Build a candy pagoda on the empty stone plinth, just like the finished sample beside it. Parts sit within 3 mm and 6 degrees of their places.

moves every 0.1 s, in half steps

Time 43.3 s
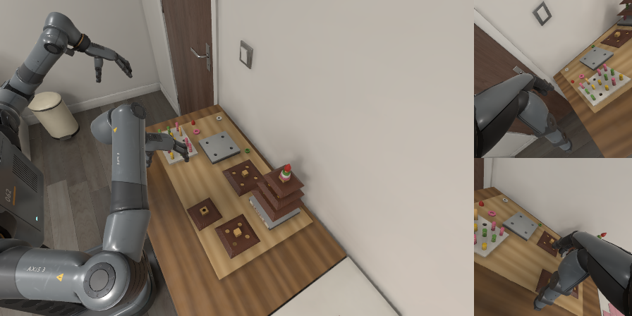C550 R448653372500600499589501546096t517487622i529606624m506607625r482607621e450619275 L382637464500600499411499454096t517513622i529394623m506393625r482393621e292647442

hold
B502500494
B507500480
R502500499 B514500460
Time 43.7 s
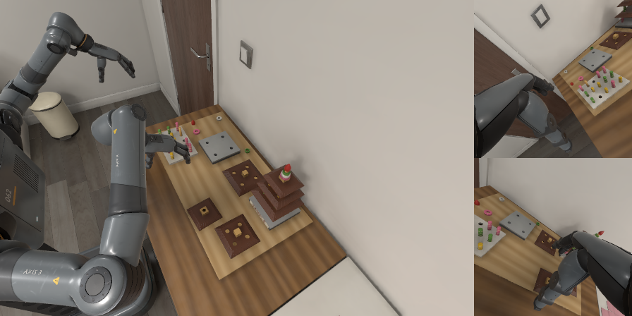C550 R451652369500600499590500543096t517487622i529606624m506607625r482607621e450619274 L387637464500600499410500457096t517513622i529394623m506393625r482393621e296647444

L509502498 B519499445
R509504496 B521499439
B520499443
B516499455
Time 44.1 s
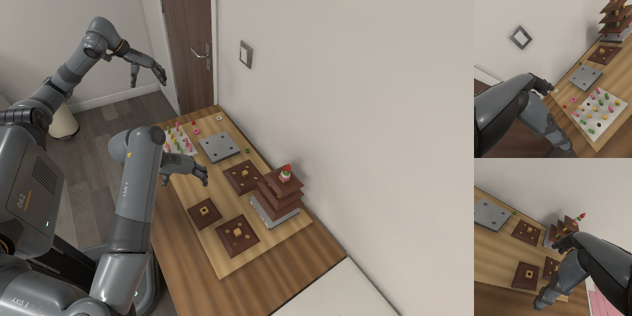C550 R467653350499600499596501527096t517487622i529606624m506607625r482607621e448619257 L421638455499600500404499473096t517513622i529394623m506393625r482393621e325647451

B510500471
R493498502 L493498502
R495498505 L493498504
hold
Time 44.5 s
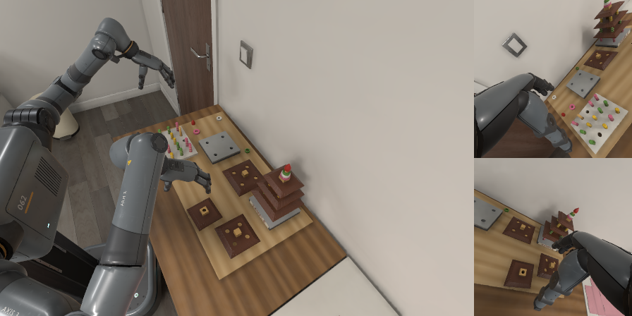C550 R468652347499600499597501523096t517487622i529606624m506607625r482607621e447619253 L426637453499600500403499476096t517513622i529394623m506393625r482393621e334647453

hold
hold
hold
hold
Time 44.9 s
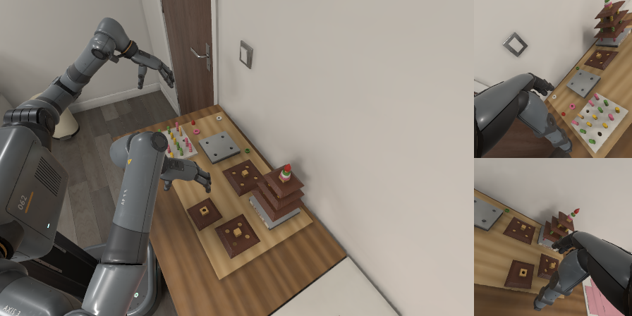C550 R469653347499600499597501524096t517487622i529606624m506607625r482607621e447619253 L426637453499600500403499476096t517513622i529394623m506393625r482393621e334647453

hold
hold
hold
Lr501513502
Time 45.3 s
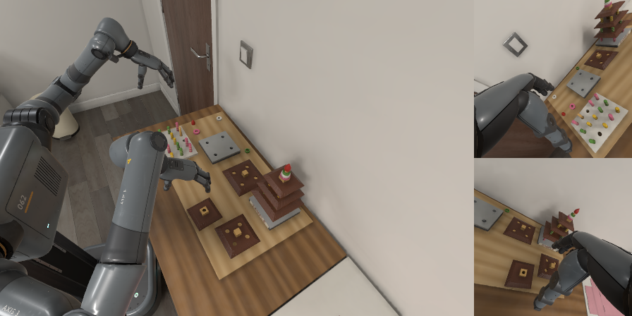C550 R469653347500600499597501524096t517487622i529606624m506607625r482607621e447619253 L426637453499600500403499476096t517513622i529394623m506393625r482393621e334647453

Lr504545493
Lr505560469
Lr503548451
Lr501522455
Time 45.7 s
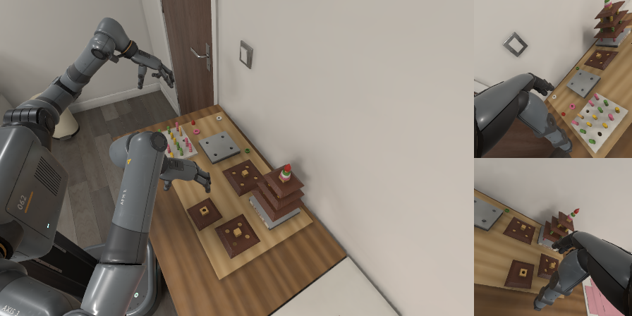C550 R469653347500600499597501524096t517487622i529606623m506607625r482607621e447619253 L426637453499600500403499476096t517513622i529394623m506393625r487455592e334647453

Lr500505476
hold
Lt500499500i500501500m500501500r500500497
R504498493 L504500499t500494502i499506501m500507500
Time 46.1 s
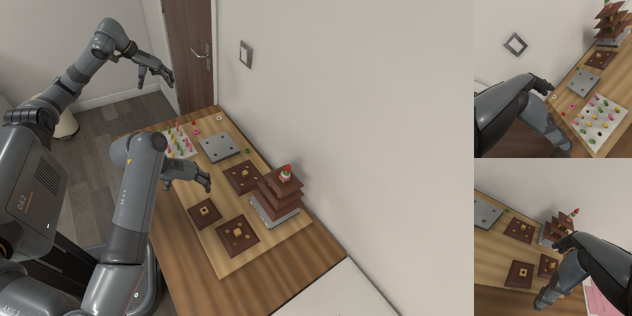C550 R469652347500600499597501524096t517487622i529606624m506607625r482607621e447619253 L426637453499600500403499476096t517513622i529395624m506394625r487460567e334647453

R509498480500502500500 L515502498500498500500t500488502i499511501m500512500
R517494457500506500500 L537512493500494500500t500486501i499514501m500512500
R529492435500508500500 L559528488500492500500t500489500i499512500m500512500
R538490419500510500500 L574540484501490498500t500491499i499511500m500512500
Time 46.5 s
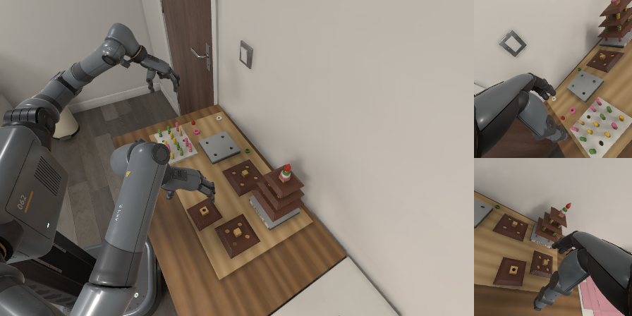C550 R472651339500600499598500520096t517487622i529606624m506607625r482607621e444619246 L433640452499600499404499473073t517498624i528410625m506407625r487460567e336643454

R540490411500510500500 L585548483501488498500t500489500i499511500m500512500
R540488409500510500500 L589554484501486498500t500486500i499512500m500512500
R540488411500510500500 L588558486501486498500t500497500i500501500m500501500
R540488411498512499500 L586558487501486498500t500487499i500505499m500505499r500500498e565492504
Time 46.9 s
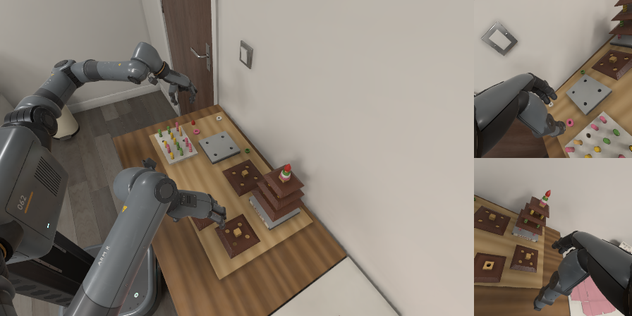C550 R482649317500600500599500512096t517487622i529606623m506607625r482607621e434617231 L454653449499600500408499462050t517486624i526421625m506419625r487460567e344632456

R540490411498512499500 L586558487501486496500t500499500i500503500m500504500r500500499
R542488412500510500500 L588560486499488496500t500497500r500500501
R540488411500510500500 L587560483501488498500t500493499i500505500m500504500r500500501
R540488411500510500500 L587558481501488498500t500501500i500501500m500501500
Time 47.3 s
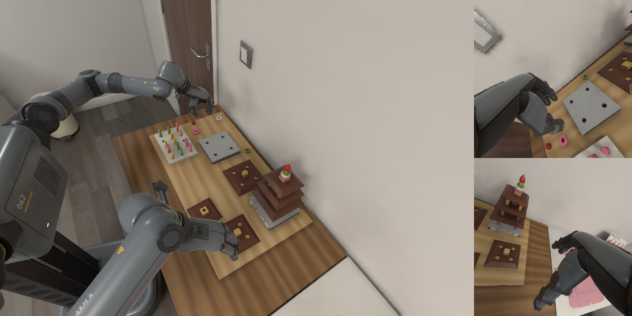C550 R491646298500600499600500504096t517487622i529606623m506607625r482607621e423613221 L472666446499600500412499453037t517479623i526426625m506425624r487460567e362640455

R540488409498512499500 L588558479501488498500t500501500
R537490413498512499500 L587560481501488498500
R535490420500510500500 L587560483501486498500
R527492437500508500500 L587560483501486498500
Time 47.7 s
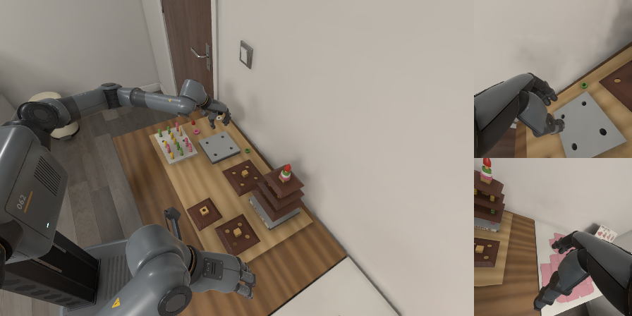C550 R499644280500600499600500496096t517487622i529606623m506607625r482607621e415611216 L491679442500600500417500445040t517482623i526426625m506425624r487460567e381648447

R517494459 L587560483501488496500
R509496480 L585562485501488496500
L585564485501486498500
L583562484502486499500
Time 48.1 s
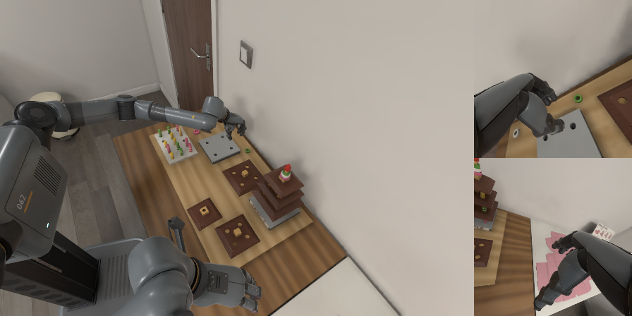C550 R500643276500600499600500495096t517487622i529606623m506607625r482607621e413610215 L507690440500600500422500438040t517482623i526425625m506425624r487460567e397653435

L581560484502488499500
L566552484501490498500
R501500498 L547542485501492498500
L527532492
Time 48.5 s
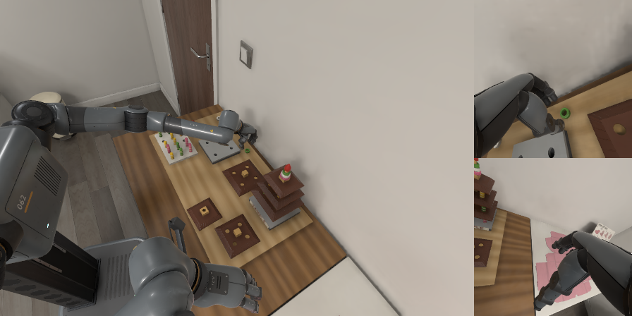C550 R501643276500600499600500495096t517487622i529606623m506607625r482607621e413610216 L522702437500600501427501432040t517482623i526425625m506425624r487460567e412652419

L511520497
L502510501
R499500502
R499500502
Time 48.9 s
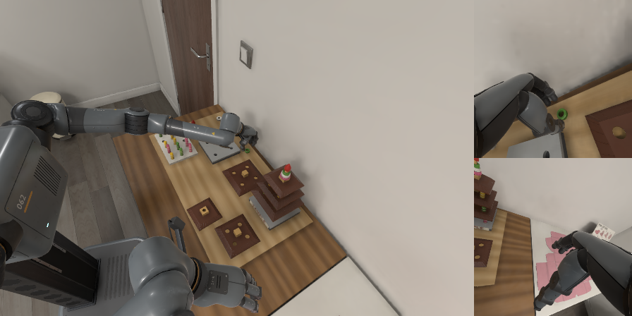C550 R501643276500600499600500495096t517487622i529606623m506607625r482607621e413610216 L523704437501600501427501432040t517482623i526425625m506425624r487460567e413652416

hold
Lt500499500i500501500m500501500
R499500498 L501508498t500495500i500505500m500505500
L502518499
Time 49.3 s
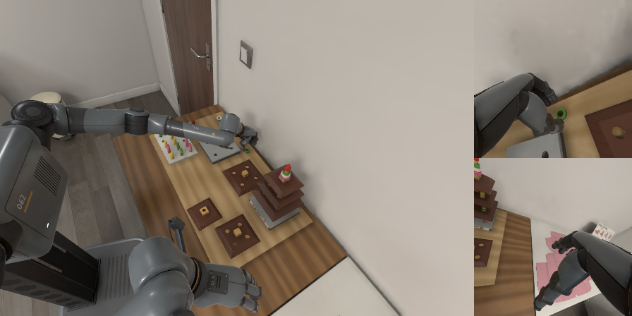C550 R501643276500600499600500495096t517487622i529606623m506607625r482607621e413610216 L523705437501600501427501432037t517480623i526427625m506426624r487460567e413652415

L502526499t500496500i500505500m500505500
R500500500500502500500 L502526499t500496500i500505500m500505500
L500524500i500505500m500505500
L499514502t500496500i500505500m500505500
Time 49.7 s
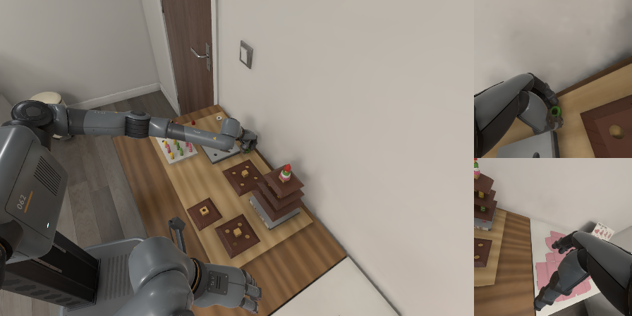C550 R501644276500600499600500494096t517487622i529606623m506607625r482607621e413610216 L523711437501600501427501432024t517475623i525434625m506434625r487460567e414653412

L500506500t500496500i500505500m500505500
Lt500496500i500505500m500505500
Lt500499500i499506500m500505500
Lt500498499i500502499m500501499
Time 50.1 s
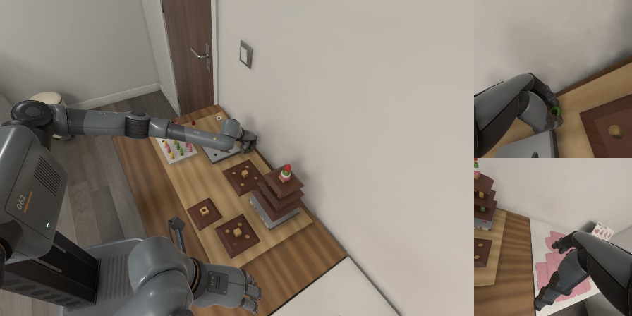C550 R501643276500600499600500494096t517487622i529606623m506607625r482607621e413610216 L523711437501600501427501432019t517474624i525439625m506439625r487460567e414653412

Lt501494499i500502499m500501499r500500498
Lt501491498m500501499r500500497
Li500503499m500502499r500500497
Li500504499m500503499r500500497
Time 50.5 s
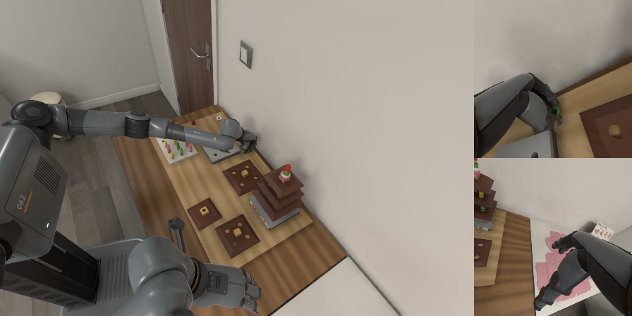C550 R500643276500600499600500494096t517487622i529606623m506607625r482607621e413610216 L523711437501600501427501432018t517472623i525438625m506438624r487460564e414653412

R501500502 L499492502r500500497
L498478501r500500497
L485460494r500500497e478500546
R498498499 L467446483502504501500
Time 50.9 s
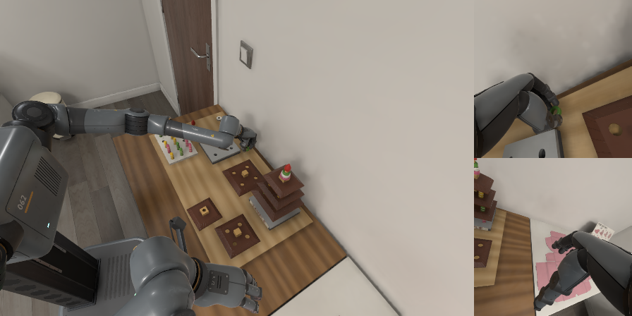C550 R501644276500600499600500494096t517487622i529606623m506607625r482607621e414611216 L521705436501600501427502432017t517472623i525438625m506438624r487460560e412653416

L444450469500506500500
L422462457500506500500t500494499r500499499
L409480452500506500500
L408490449499508502500e430522554
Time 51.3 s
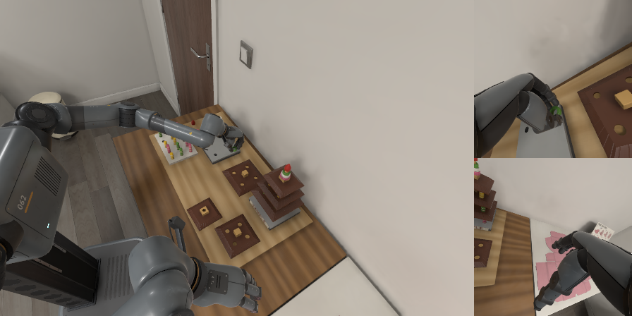C550 R501643276500600499600500494096t517487622i529606623m506607625r482607621e414611216 L504698427502600502424503436018t517472623i525438625m506438624r487459559e398658431

L418498452499506502500e442514541
L429502457499506502500
L432506460498506501500
L430508459498506501500
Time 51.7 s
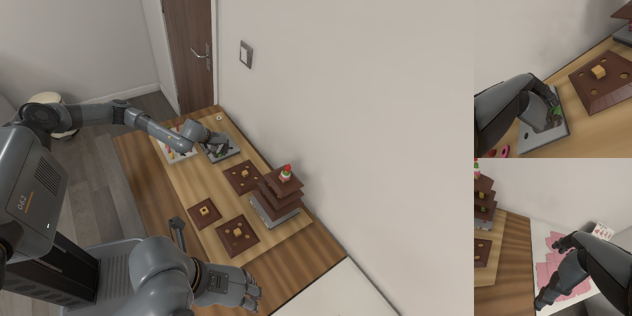C550 R501643276500600499600500494096t517487622i529606623m506607625r482607621e414611216 L491699418502600502421503439018t516472623i525438625m506438624r487459559e386662439

L424510458499506502500
L416514451499506502500e449512520
L412518448499506502500e448510517
L413522453499506502500e449512514
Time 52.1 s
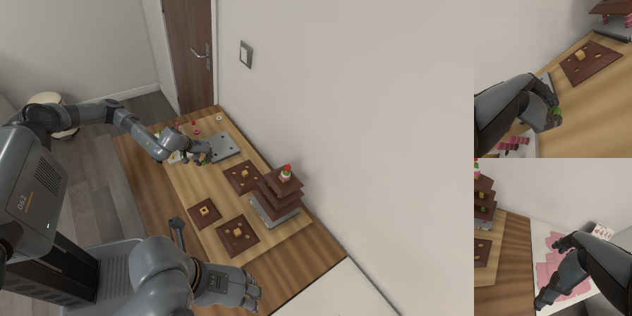C550 R501643276500600499600500494096t517487622i529606623m506607625r482607621e414611216 L473701408502600502418502442018t516472623i525438625m506438624r487459559e375665443

L430526461499506502500e456512509
L451530473
L475526483499502502500
L492520492
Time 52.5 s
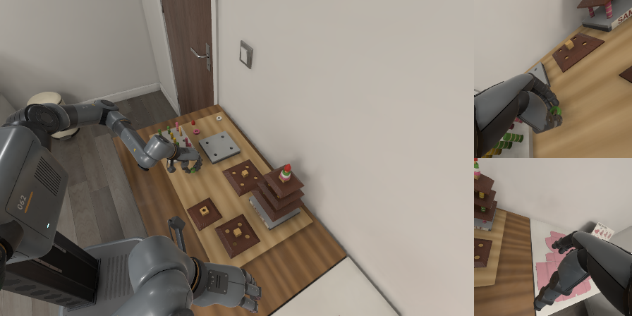C550 R501643276500600499600500494096t517487622i529606623m506607625r482607621e414611216 L462707402501600501417502445018t516472623i525438625m506438624r487459559e368667444

L499512498
hold
hold
L499504502502500501500
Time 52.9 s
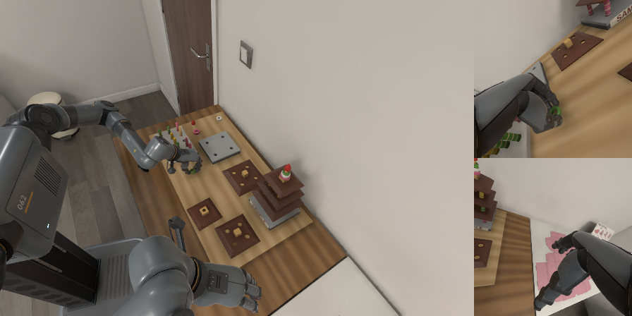C550 R501643276500600499600500494096t517487622i529606623m506607625r482607621e414611216 L461708402501600501417502445018t516472623i525438625m506438624r487459559e368668443

L501508502504500499500
L502512501
L500512500
hold
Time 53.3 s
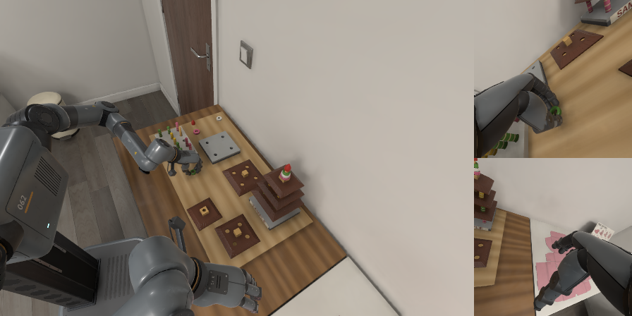C550 R501643276500600499600500494096t517487622i529606623m506607625r482607621e414611216 L462711402501600503417503445018t516472623i525438625m506438624r487459559e368668443

L500502500
hold
hold
Lt501497499i500502499m500501499
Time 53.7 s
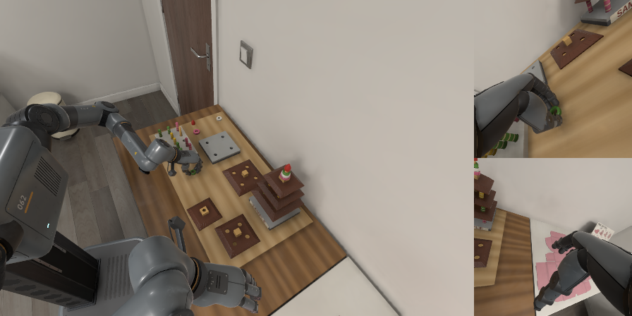C550 R501643276500600499600500494096t517487622i529606623m506607625r482607621e414611216 L462711402501600503417503445018t516472623i525438625m506438624r487459559e368668443

Lt501500500i500500501m500501500
Lt500501500i500499500m500499500
Lt500502500i500498500m500498500
Lt500502500i500498499m500497500
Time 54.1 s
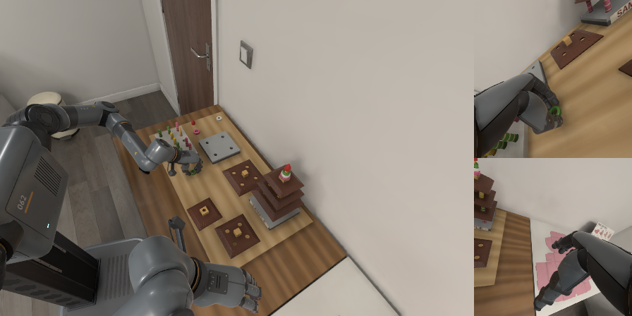C550 R501643276500600499600500494096t517487622i529606623m506607625r482607621e414611216 L462711402501600503417503445021t517474623i525436625m506436624r487459559e368668443

Lt500503500i500497500m500497500
Lt500508500i501491500m500491500r500501503
Lt500509500r500501505
Lt500508500r500501506
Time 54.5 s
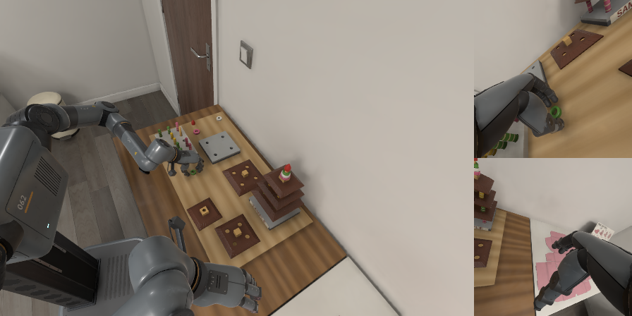C550 R501643276500600499600500494096t517487622i529606623m506607625r482607621e414611216 L462711402501600503417503445037t517481623i526428625m506428624r487460562e368668443

Lt500506500r500500505
L500494500
L500482500t500502500
L497468512500496500500t500497500
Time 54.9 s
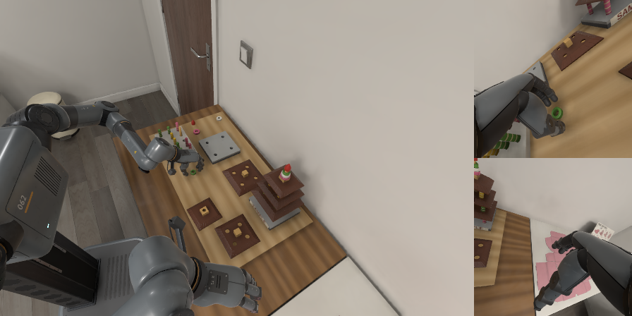C550 R501643276500600499600500494096t517487622i529606623m506607625r482607621e414611216 L462708402501600503417503445042t517485623i526427625m506427624r487460566e368668443

L491454529500488500500t500495500
L487448542500484500500t500495500
L485450550500484500500e484472521
L484456552500484500500t500498500e480470522
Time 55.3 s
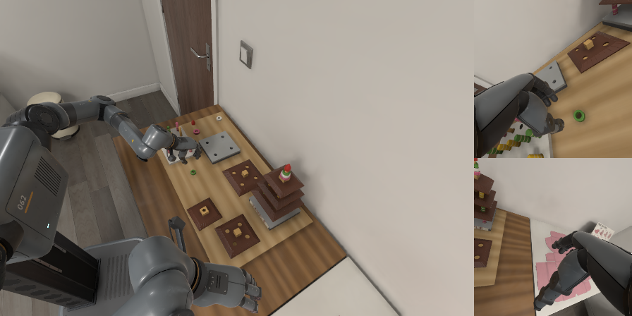C550 R501643276500600499600500494096t517487622i529606623m506607625r482607621e414611216 L459699410501600503423503437037t517481623i526427625m506427624r487460566e366664446

L484462552500486500500
L481464557499484502500
L478464571498480501500
L480470569498482499500
